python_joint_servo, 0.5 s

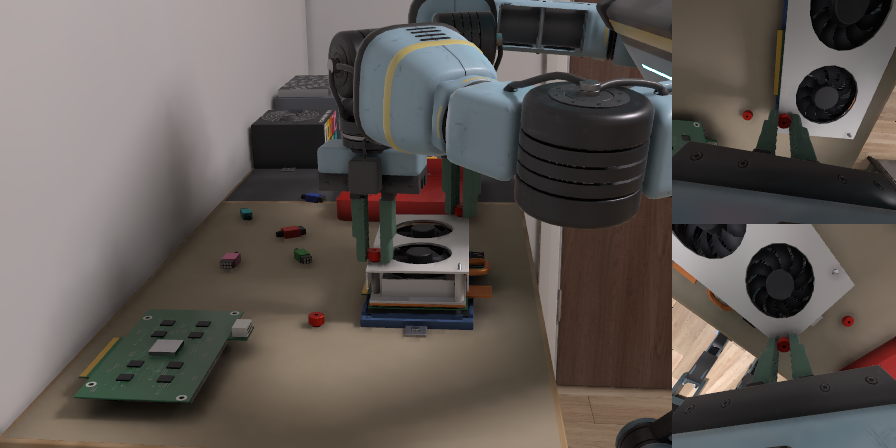R joints 128 17 -90 109 -85 90 -138, 420 -11 80, 1 0 -100, 77 -64 1, 16. L joints 120 33 -81 97 89 -98 140, 533 147 79, 0 0 -100, -97 24 0, 16. Torso joints 322. Base. Camera 537 1070 409, 4 -95 -31, -100 -3 -4
right.servo_j([2.237, 0.291, -1.571, 1.911, -1.481, 1.570, -2.400])
right.gripper.move(0.016)
left.servo_j([2.098, 0.574, -1.418, 1.700, 1.549, -1.705, 2.450])
left.gripper.move(0.016)
torso.move(0.322)
base.move(0.000, 0.000, 0.000)

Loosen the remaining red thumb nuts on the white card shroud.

right.servo_j([2.225, 0.290, -1.560, 1.910, -1.489, 1.582, -2.680])
right.gripper.move(0.009)
left.servo_j([2.104, 0.574, -1.428, 1.699, 1.554, -1.699, 2.733])
left.gripper.move(0.009)
